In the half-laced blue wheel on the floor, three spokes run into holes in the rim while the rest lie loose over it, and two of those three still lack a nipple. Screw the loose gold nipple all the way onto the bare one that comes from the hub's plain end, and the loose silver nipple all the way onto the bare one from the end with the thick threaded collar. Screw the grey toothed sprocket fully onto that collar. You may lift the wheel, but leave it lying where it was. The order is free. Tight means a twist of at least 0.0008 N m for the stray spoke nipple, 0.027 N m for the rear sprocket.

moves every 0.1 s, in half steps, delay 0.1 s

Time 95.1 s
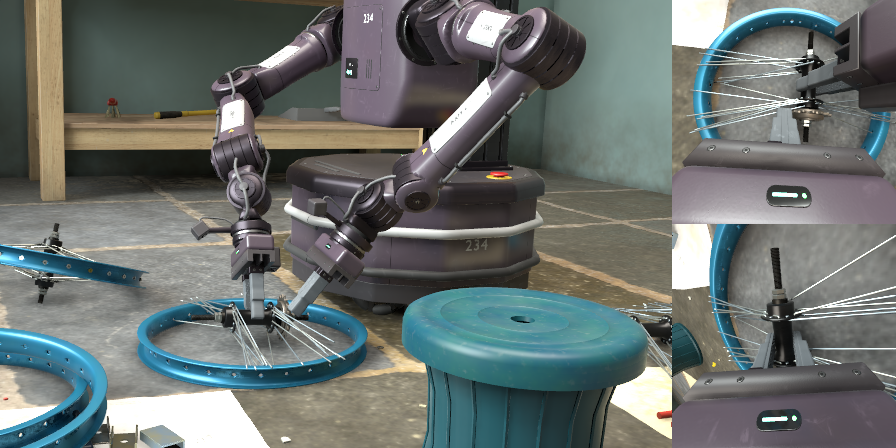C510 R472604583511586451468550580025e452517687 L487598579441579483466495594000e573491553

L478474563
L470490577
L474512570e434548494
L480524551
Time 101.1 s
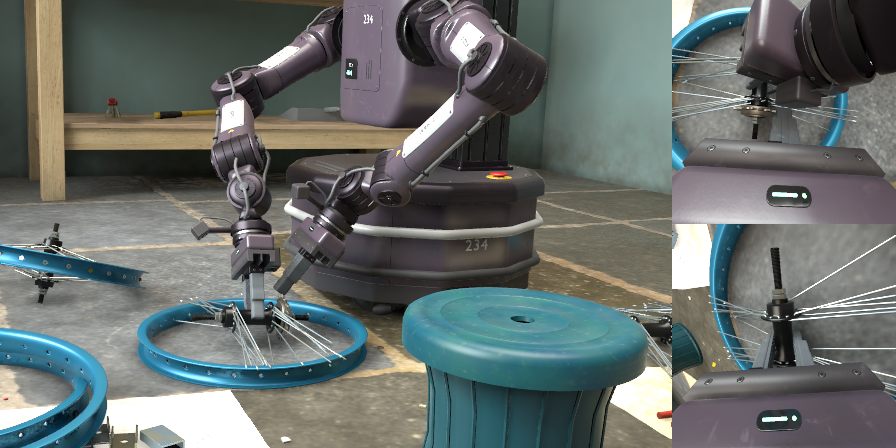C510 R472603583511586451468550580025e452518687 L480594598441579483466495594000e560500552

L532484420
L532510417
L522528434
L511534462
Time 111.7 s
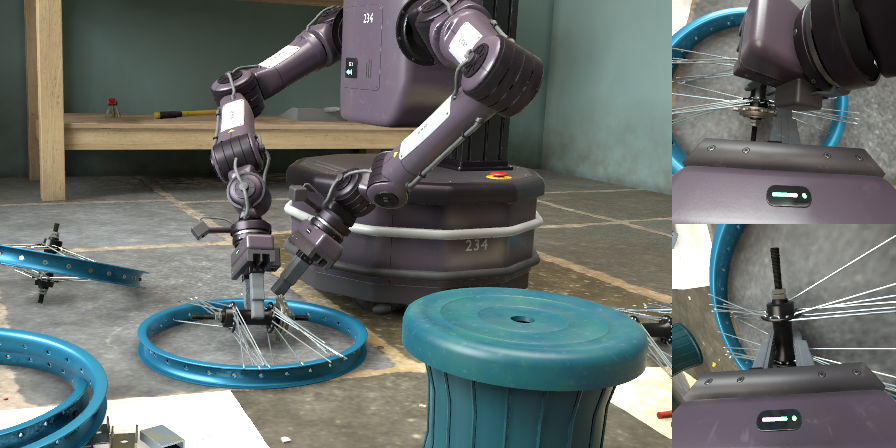C510 R472603583511586451468550580025e452517687 L479595598441579483466495594000e560500552

L531484418
L531506418
L519510448
hold
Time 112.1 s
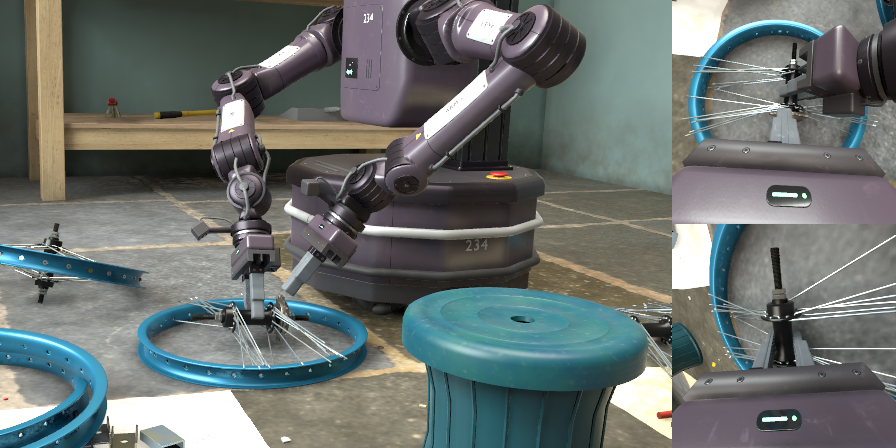C510 R472604583511586451468550580025e452517687 L485592582441579483466495594000e574489553

hold
hold
hold
L506514487
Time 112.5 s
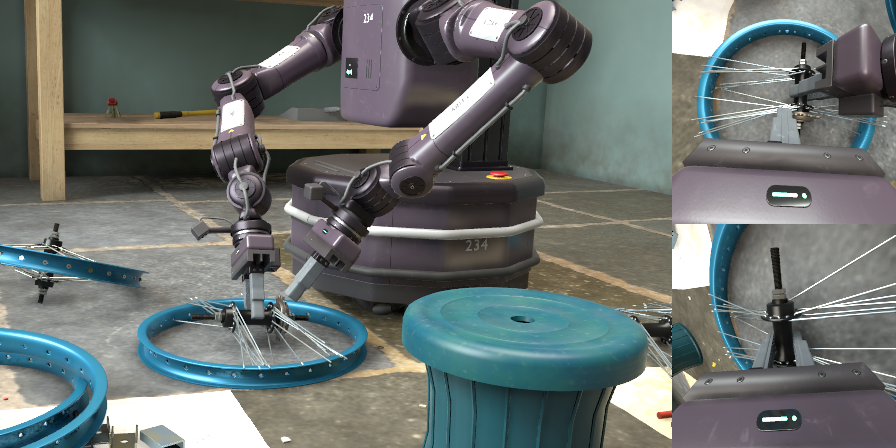C510 R472604583511586451468550580025e452517687 L486592580441579483466495594000e575489554

L508530478
L503530490
L495516509
L492492525
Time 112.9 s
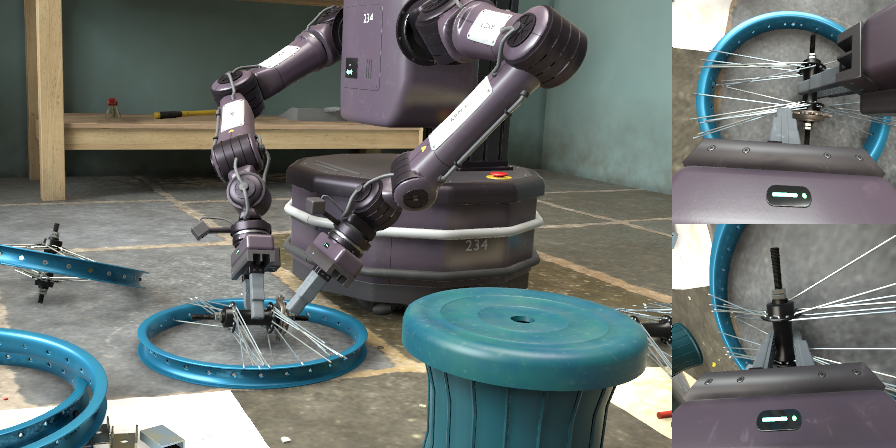C510 R472604583511586451468550580025e452517687 L487598578441579483466495594000e574490553

L487472539
L478474563
L470490577
L474512570e433550495
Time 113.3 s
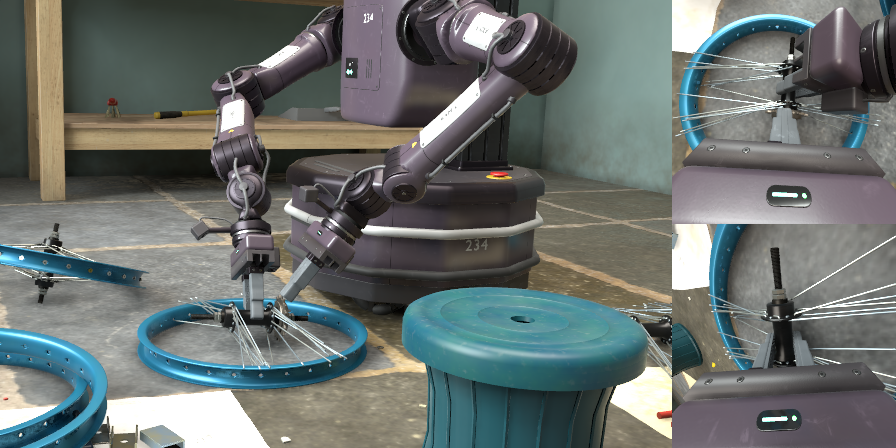C510 R472604583510586451468550580025e452517687 L483594588441579483466495594000e570493552

L480524551
L487506531
L497478510
L512462474
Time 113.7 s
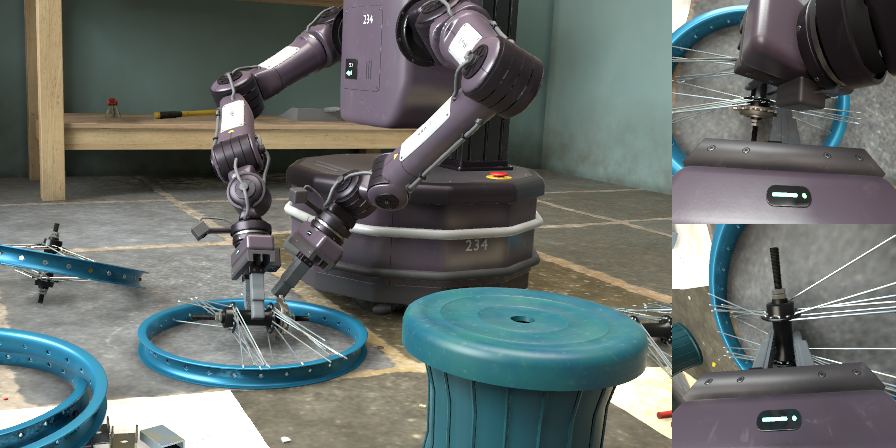C510 R472604583511586451468550580025e452518687 L479596598441579483466495594000e559501552

L525464440
L532484420
L530508415
L522526434
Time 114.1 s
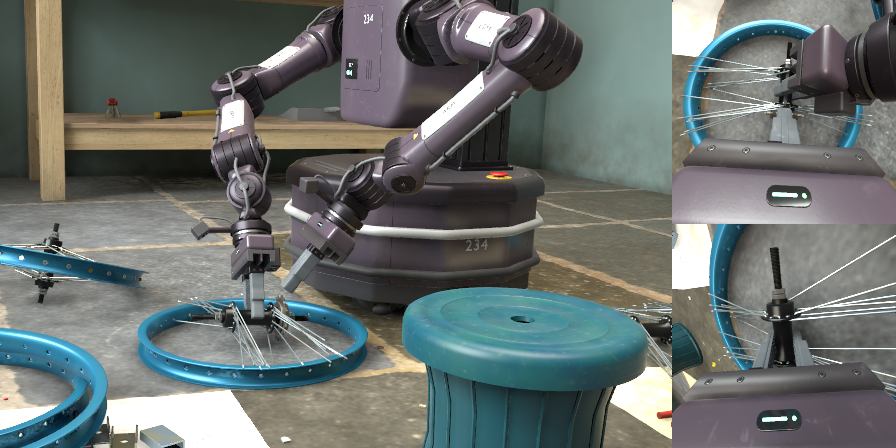C510 R472603583510586451468550580025e452518687 L484591584441579483466495594000e572491553

L514534462
L503530490
L497516510
L492492525499498502500
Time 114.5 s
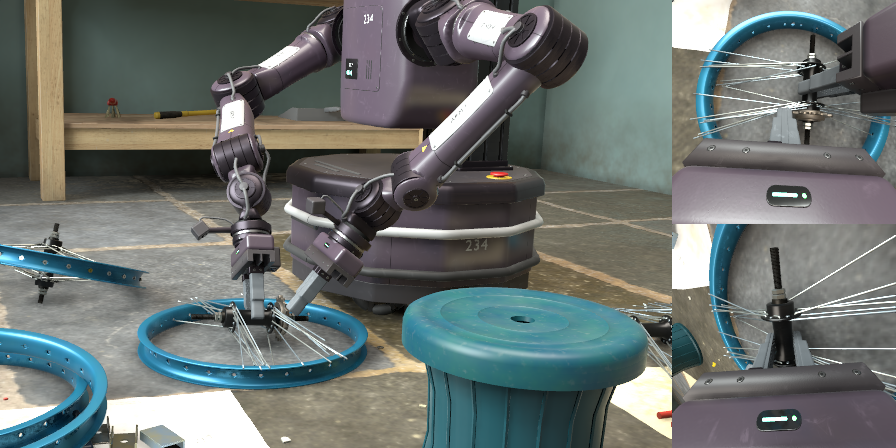C510 R472604583511586451468550580025e452518687 L487598578441579483466494594000e574490553

L487472539
L477474564500500500500
L468490580
L472512573e430550495
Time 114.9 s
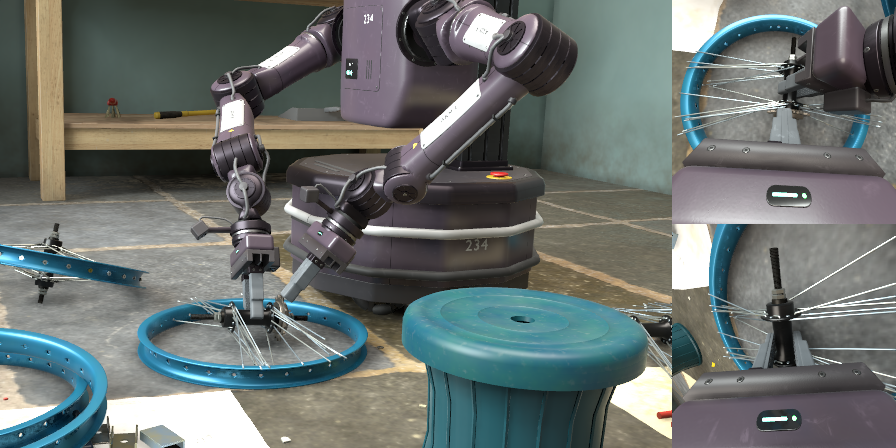C510 R471604583510586451467550580026e452518687 L483594588441579483466495594000e570493552

L479524553
L487506531
L498478509
L512462474
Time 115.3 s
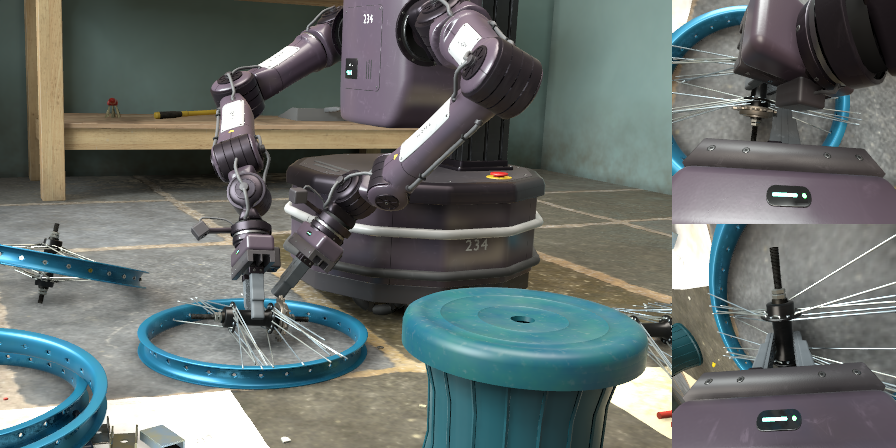C510 R472604583510586451468550580025e452518687 L479596598441579483466495594000e559501552

L525464440
L532484420
L531506418
L520510449
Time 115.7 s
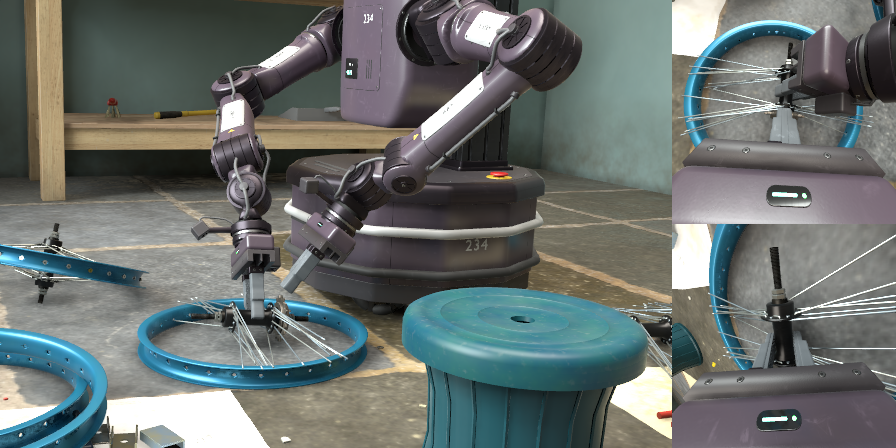C510 R472604583510586451468550580025e452518687 L485591584441579483466495594000e572491553

L507502482
hold
hold
hold
L509480484
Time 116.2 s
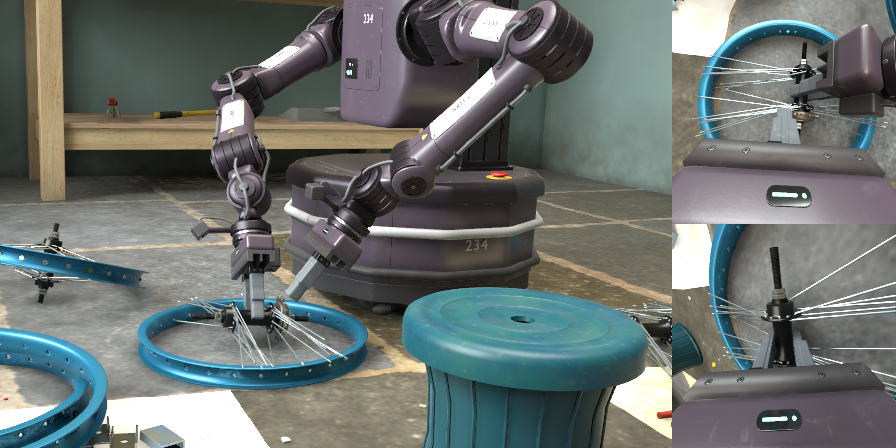C510 R472604583511586451468550580025e452518687 L486592580441579483466495594000e576489554

L519462466
R502496501504500498500 L523456461
R505498504508502497500 L523458461
R506500505510502498500 L521458463
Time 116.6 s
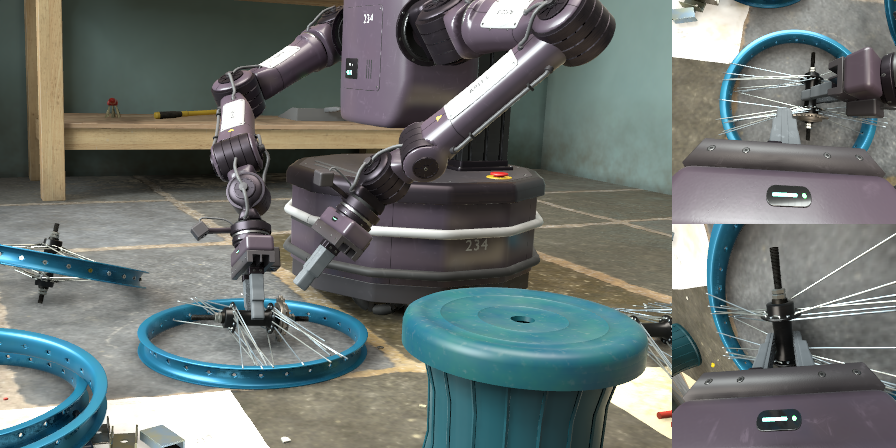C510 R472604583511587453468548582025e453517686 L490585573441579483466495594000e584482557

R503502505511502499500 L520460464
R503500505511502496500 L513474479e530486520
R503498505511500496500
R503500505511500496500 L500498500
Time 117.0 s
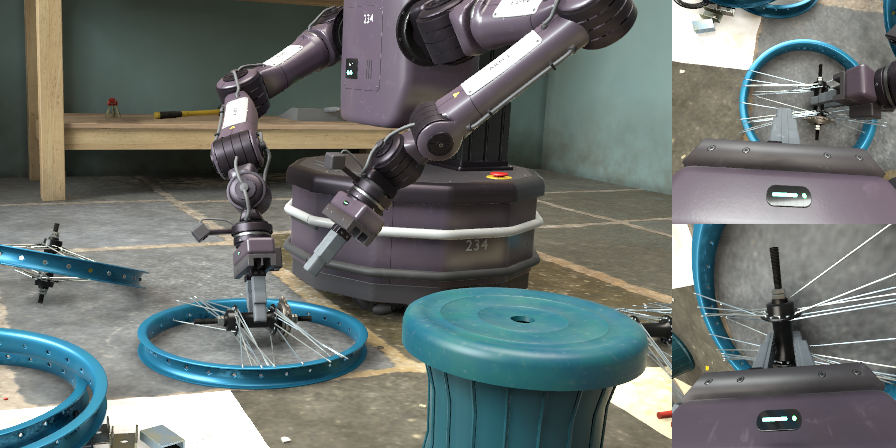C510 R473605584512591460471541586025e455516682 L493578567441579483466495594000e593476563

R503500505510502498500
R500502503
R497502500
R498502499500500500500
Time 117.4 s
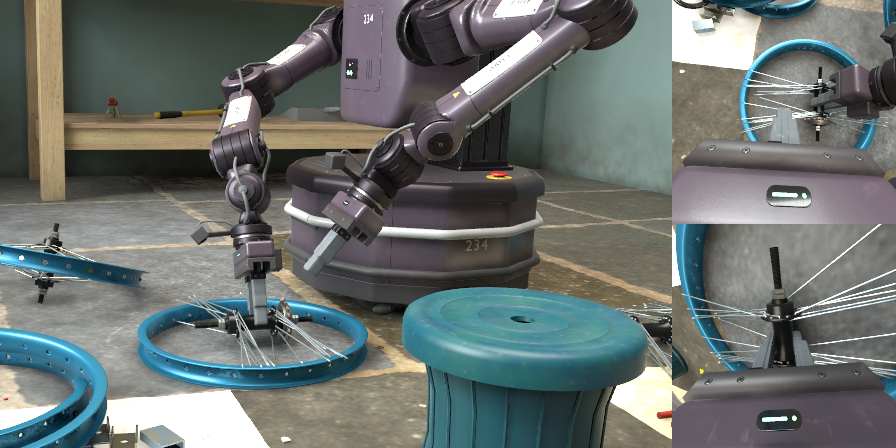C510 R473606585513593466472537589025e458515679 L493578567441579483466495594000e593476563

R497504497
R497506497
R495506496
hold
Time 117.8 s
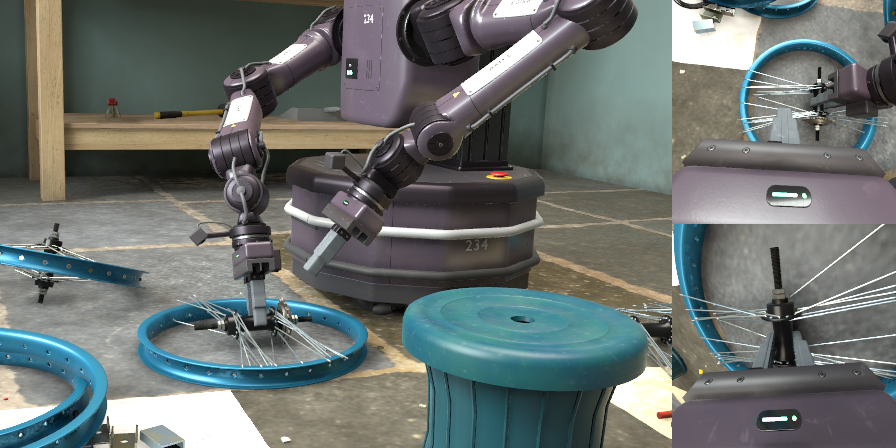C510 R473606584514593467471536589025e459515677 L493578567441579483466495594000e593476563

R497506497
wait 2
R498500499
R500494500500500500500
R503492505
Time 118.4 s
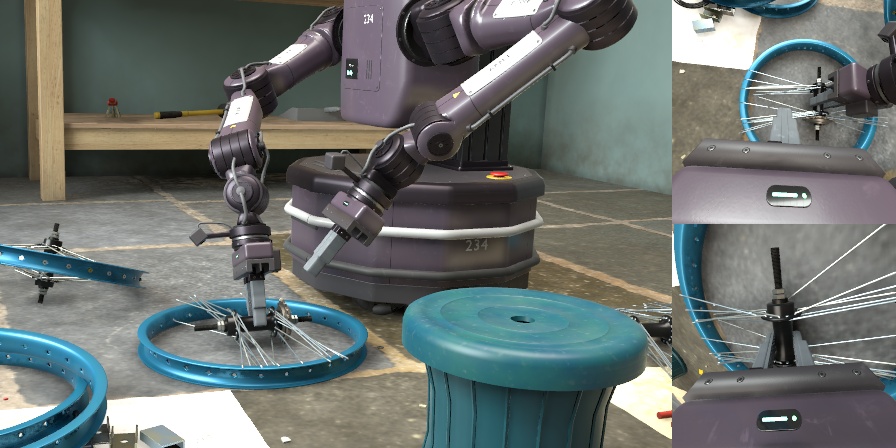C510 R473606584514593467471536589025e460515677 L493578567441579483466495594000e593476563

R508492509502502501500
hold
R500494503
hold
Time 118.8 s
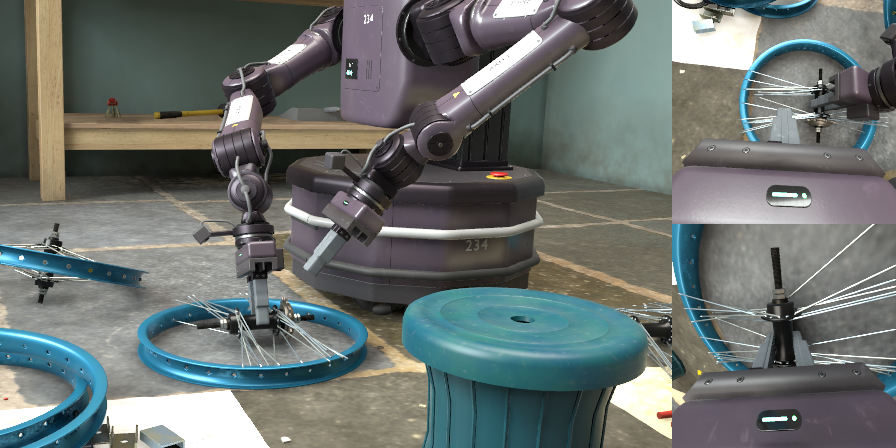C510 R474606585513594468472535590025e459515678 L493578567441579483466495594000e593476563

hold
R502496501501500498508
R502498501
hold
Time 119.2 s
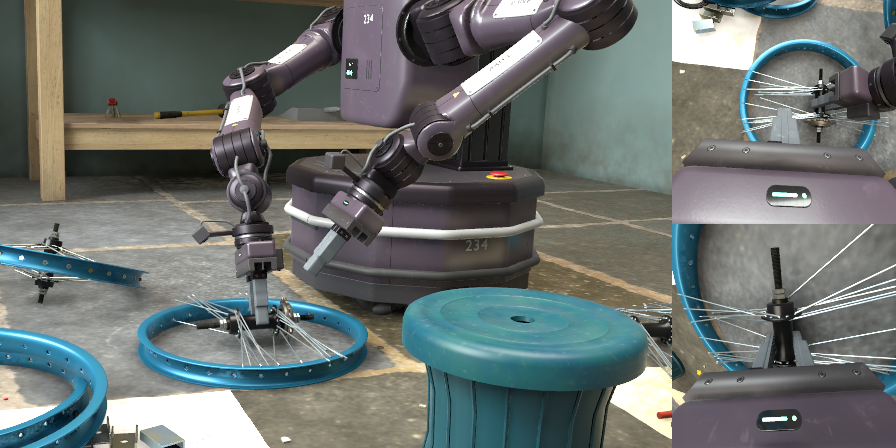C510 R474606586513594468472534590025e459515677 L493578567441579483466495594000e593476563

R500496500
R498498499
R497500497
hold
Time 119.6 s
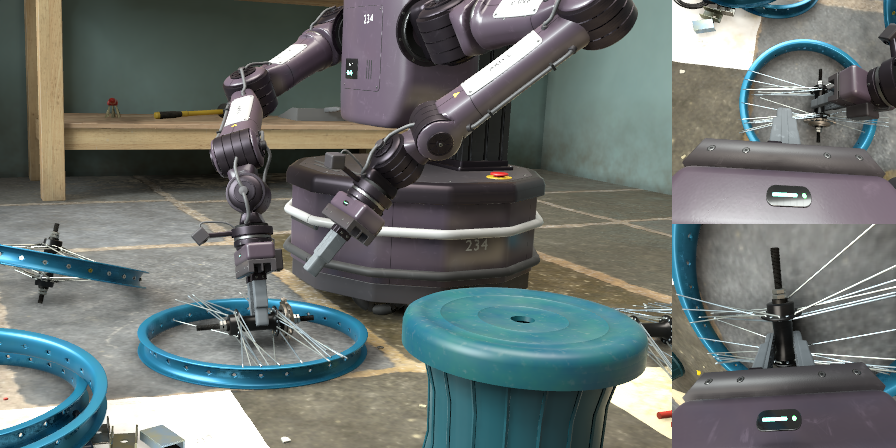C510 R474606586513594469472534590026e460515677 L493578567441579483466495594000e593476563

R498500499
R498500499
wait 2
R502496501498500499500
R502492504500500497500
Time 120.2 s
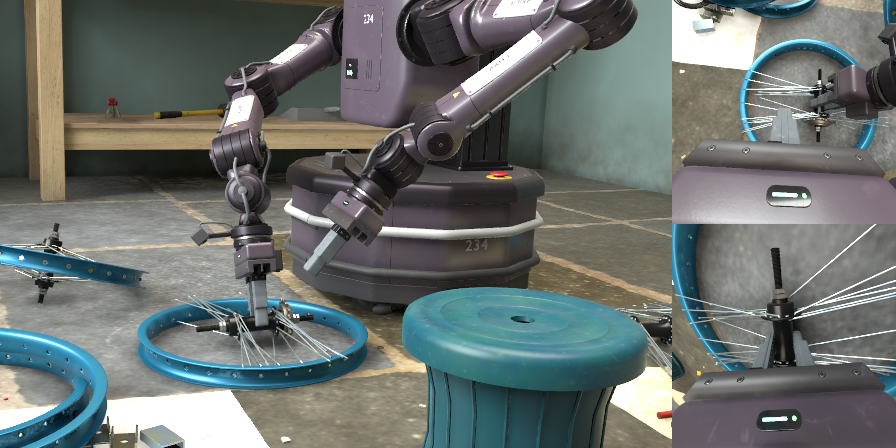C510 R474606585513594469472534590026e460515677 L493578567441579483466495594000e593476563

R502492504501498493500
R500494500501498493500
hold
hold
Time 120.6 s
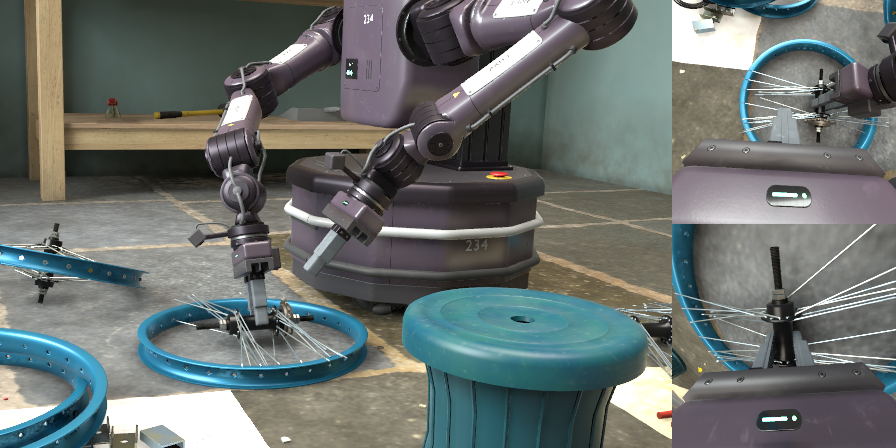C510 R474606586517594470473534590026e460515677 L493578567441579483466495594000e593476563

hold
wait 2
R500498500500500500510
R500498500500500500505
hold
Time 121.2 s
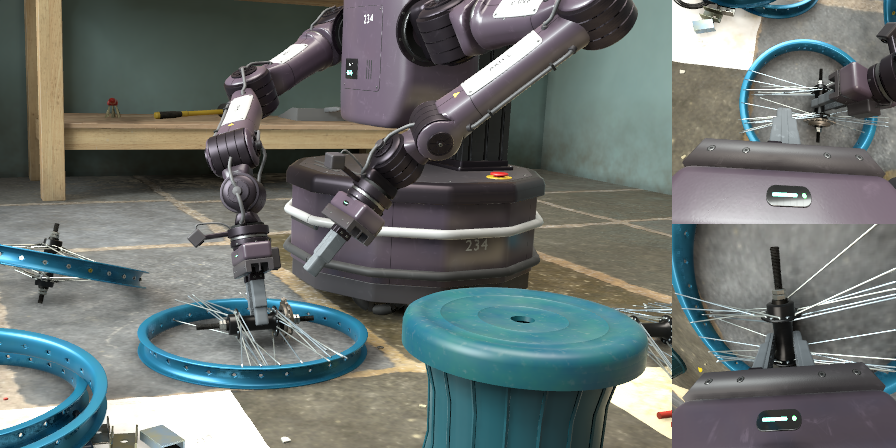C510 R474606586517594470473534590026e460515676 L493578567441579483466495594000e593476563

hold
hold
hold
hold
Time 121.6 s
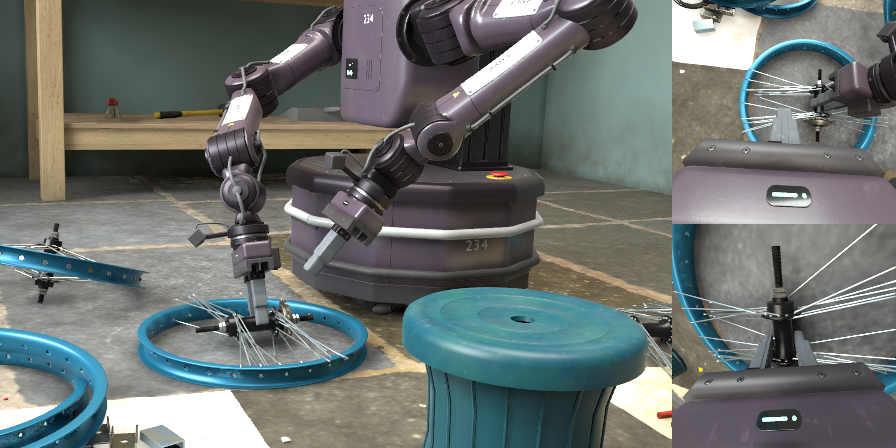C510 R474606586517594470473534590031e460515676 L493578567441579483466495594000e593476563

hold
R502498501
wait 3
R499498502500500500510
R497496503
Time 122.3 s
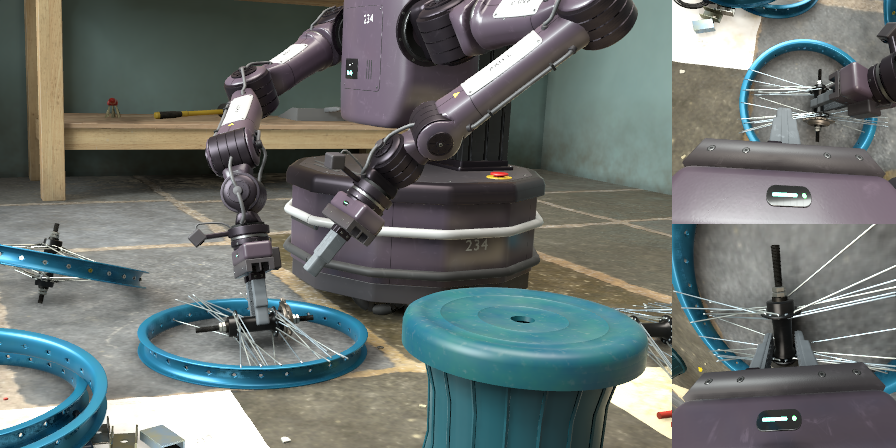C510 R474606586517594470473534590031e460515676 L493578567441579483466495594000e593476563

hold
R500492503
R497470510
R490444518
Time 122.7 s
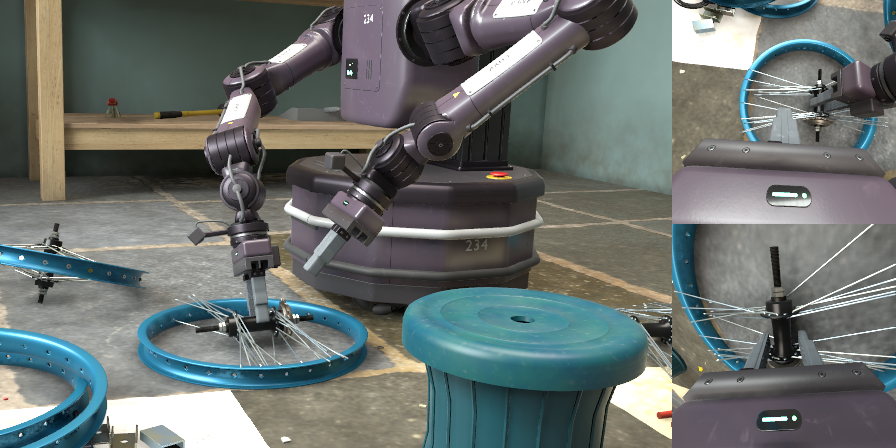C510 R474604587517594470473534590041e459515677 L493578567441579483466495594000e593476563

R485436521
R483440523500502500500
R476452522501510498500
R472468521504516498500
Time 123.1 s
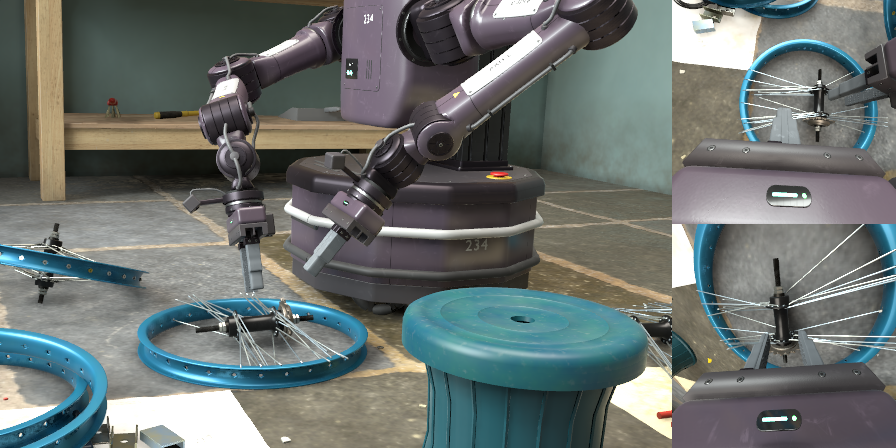C510 R470591591517594469475534591041e451511683 L493578567441579483466495594000e593476563

R480484514
hold
R502498501
hold
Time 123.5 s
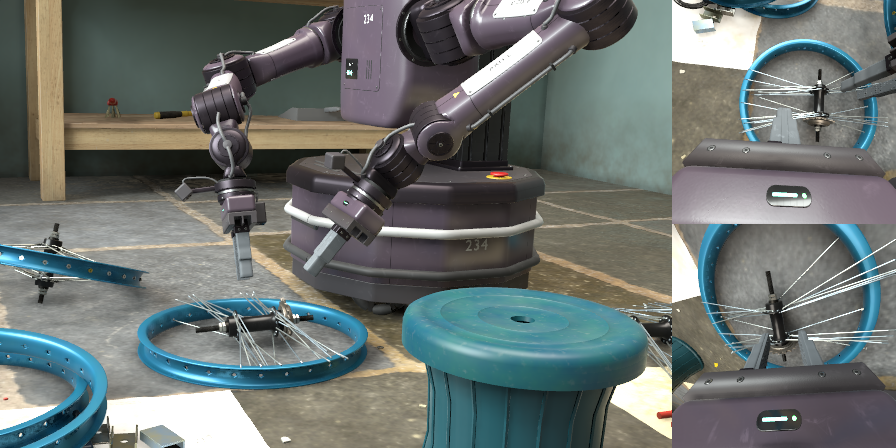C510 R466589594516594470480533592041e448509686 L493578567441579483466495594000e593476563

R497498503500502500460
R478500510504514498500
R459500520505528497500
R449502525505532497500
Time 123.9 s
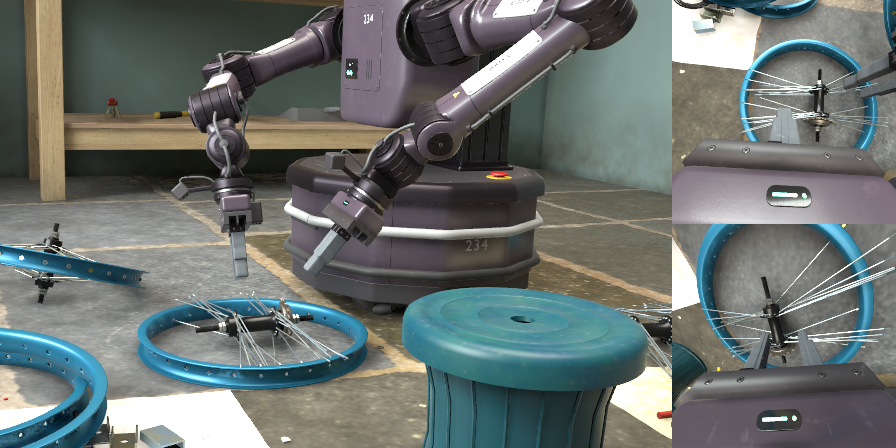C510 R463589595514595471488531594041e448509687 L493578567441579483466495594000e593476563

R448502527508532497500 L499500504500500497500
R449502525508532497500 L495508527496504486500
R449502525507534498500 L490518552494506474500
R448502527505534497500 L488520563493506468500
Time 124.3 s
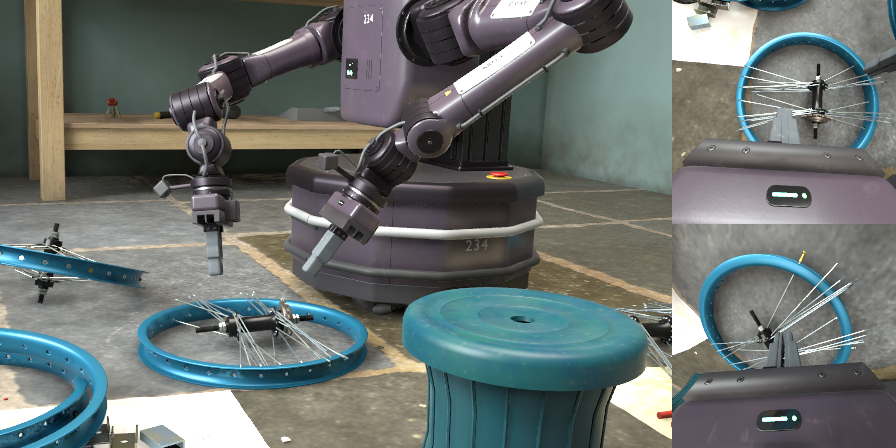C510 R452589601510596473513526596000e445510691 L493580571446583482467499594000e591477561

R448502527505532497500 L488520563492508467500
R447502525504534498500 L490520560492508467500
R448502524504534498500 L490518560492506467500
R452502525504532498500 L489516559492506467500e322554487
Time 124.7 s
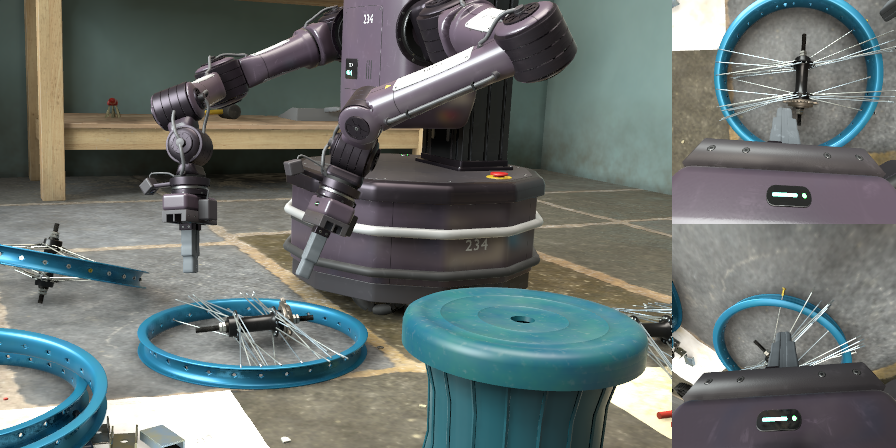C510 R440590606505597475538522590000e443511696 L490585585467592480474511596000e570489552

R455504522506530500500e495494506 L488518561490506465500e311540509
R463512518504524498500 L489516562490506465500e310520532
R471518515503518500500 L491516563492506464500e315490552
R484528510502512501500 L489516562490506468500e327466573
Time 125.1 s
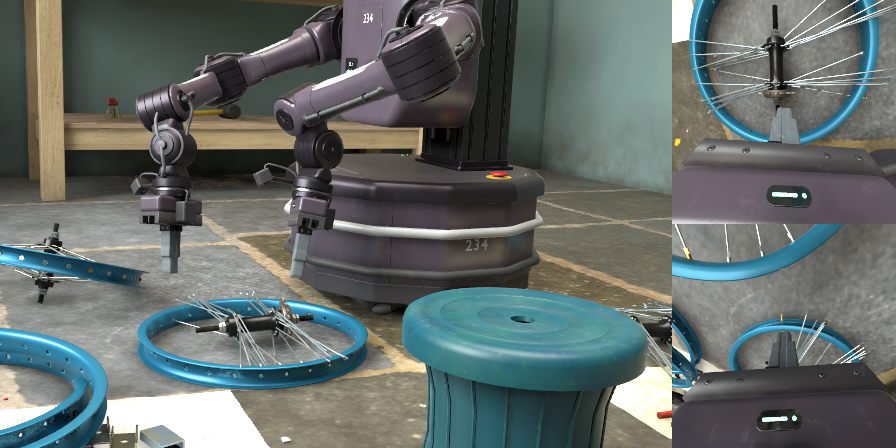C510 R431593611502597478556518581000e442510698 L487589599489596475484523596000e531498553

R492534503 L485516564491504471500e351468588
R499538502 L483518569491502474500e372476601
R500538500500500500500 L480518575491502479500e387478616
R504536498 L479518577492502482500e405476624
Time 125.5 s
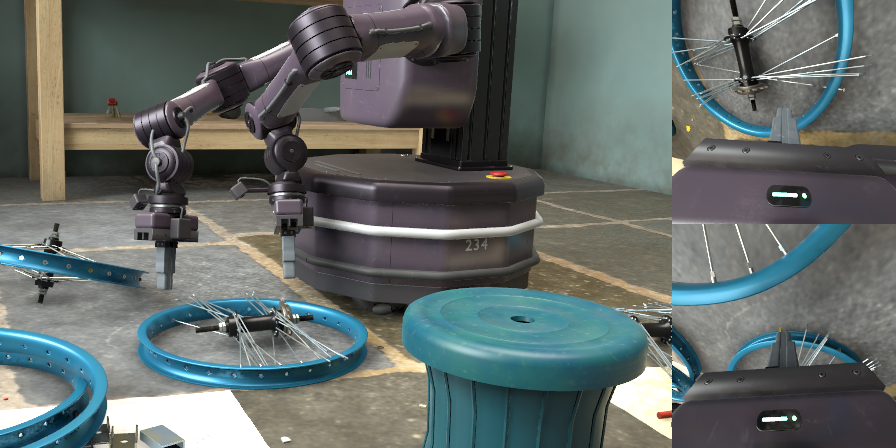C510 R429601612500598478559518579000e443513697 L484593613509594468492533594000e497491572

R505530497 L476518577492502482500e424484625
R504520498 L478522568493502484500e443492622
R501510498 L482524558493500486500e463498605
L489526538495500490500e479506577
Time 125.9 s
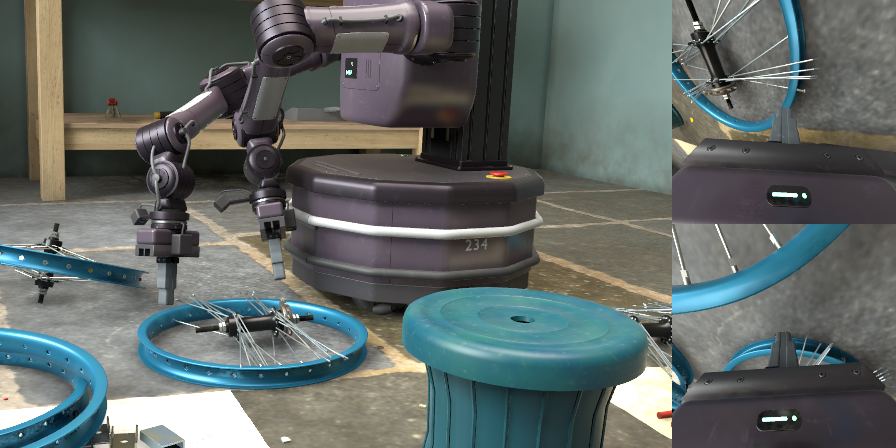C510 R430606611500598478559518579000e446515695 L479597628521590462497540592000e480487599

L497532519e491514545
R500498500 L499532504500502497500
L500528500
L500518500501500498500
